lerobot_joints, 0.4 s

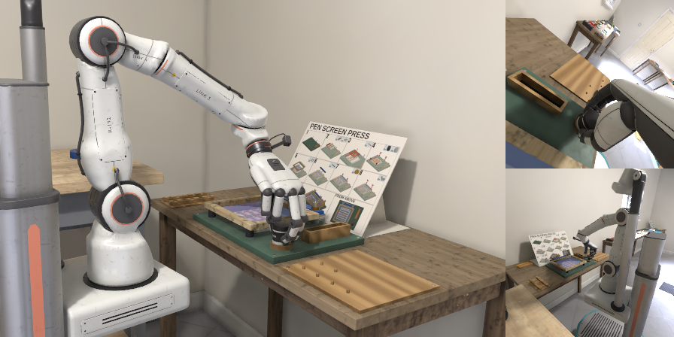R joints 11 -12 134 -63 76 86, 388 -197 47, -1 0 -100, -13 -99 0, 36, tips 22 37 176, 33 95 178, 9 95 178, -14 61 79, -31 59 72. Torso joints 351. Base. Camera -494 -1095 455, 64 74 -20, 76 -65 3
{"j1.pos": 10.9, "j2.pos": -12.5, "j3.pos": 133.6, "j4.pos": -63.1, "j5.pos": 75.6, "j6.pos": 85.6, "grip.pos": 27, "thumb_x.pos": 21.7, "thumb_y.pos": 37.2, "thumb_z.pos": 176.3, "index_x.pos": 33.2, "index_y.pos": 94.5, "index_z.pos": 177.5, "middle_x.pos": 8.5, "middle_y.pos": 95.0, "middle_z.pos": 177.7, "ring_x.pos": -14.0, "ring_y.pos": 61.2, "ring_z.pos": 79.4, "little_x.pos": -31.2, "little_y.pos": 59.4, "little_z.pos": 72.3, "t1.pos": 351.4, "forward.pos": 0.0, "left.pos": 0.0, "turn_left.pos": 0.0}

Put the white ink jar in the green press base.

{"j1.pos": 10.8, "j2.pos": -12.3, "j3.pos": 133.8, "j4.pos": -63.1, "j5.pos": 75.3, "j6.pos": 86.1, "grip.pos": 16, "thumb_x.pos": 21.7, "thumb_y.pos": 58.2, "thumb_z.pos": 171.3, "index_x.pos": 32.2, "index_y.pos": 83.5, "index_z.pos": 175.5, "middle_x.pos": 8.0, "middle_y.pos": 84.6, "middle_z.pos": 173.5, "ring_x.pos": -14.2, "ring_y.pos": 61.6, "ring_z.pos": 79.1, "little_x.pos": -30.7, "little_y.pos": 59.4, "little_z.pos": 72.3, "t1.pos": 351.5, "forward.pos": 0.0, "left.pos": 0.1, "turn_left.pos": 0.0}
